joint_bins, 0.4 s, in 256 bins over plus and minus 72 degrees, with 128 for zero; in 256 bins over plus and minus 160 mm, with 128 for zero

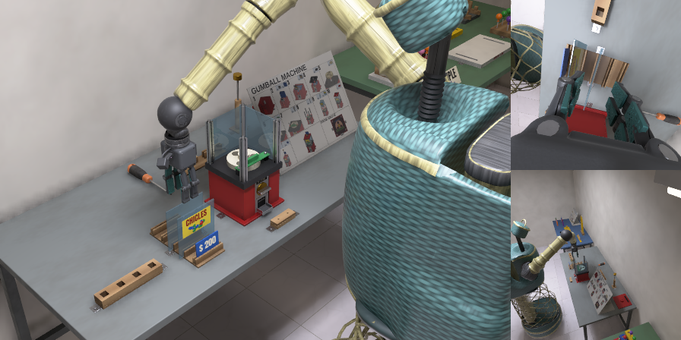R joints 129 -1 48 102 -49 -50 -14, 634 163 181, 0 -1 -100, 100 -7 0, 50. Torso joints 597. Base. Camera -442 1126 1191, 54 -64 -55, -76 -65 0

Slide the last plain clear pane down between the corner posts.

128 128 128 128 128 128 128 113 127 128 128 128
